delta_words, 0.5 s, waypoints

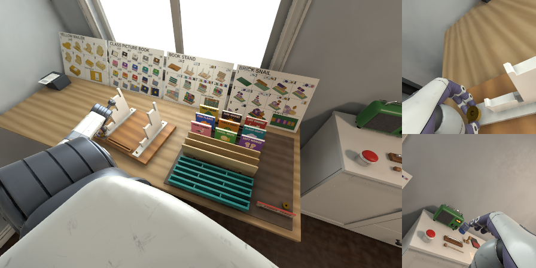R 594 372 47, 32 85 42, 50 -53 68, 96, tips 15 -12 123, 21 106 124, 4 106 125, -13 107 122, -28 104 102. L -533 699 535, -1 100 0, 98 1 -21, 21, tips 15 -29 124, 23 -67 126, 6 -62 125, -10 -43 56, -22 -41 51. Base. Head 37 52. Camera 749, 0 79 61, 100 0 0

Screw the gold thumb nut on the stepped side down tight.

R right 0 tipaway 0t500500500i500500500m500500500r500500500l500500500 L right 1 down 1 ccw 1 open 13t500506500i500496499m500491501r500502506l501502507 B500500500
